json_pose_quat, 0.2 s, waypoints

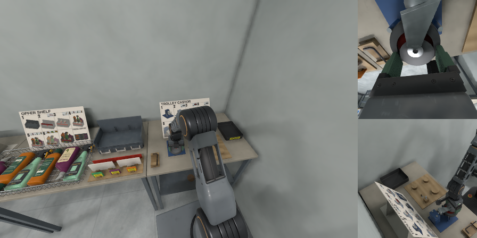R 516 8 910, 1 0 -100, -22 -98 0, 77. Base. Camera 22 141 1582, 74 -23 -63, -30 -96 0
{"arm": {"position": [0.516, 0.008, 0.910], "rotation": [0.000, 0.994, -0.111, 0.004], "gripper": 0.077}, "base": [0.000, 0.000, 0.000]}

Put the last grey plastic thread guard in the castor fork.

{"arm": {"rotation": [0.002, 0.994, -0.107, 0.000], "gripper": 0.074}, "base": [0.001, 0.000, 0.000]}
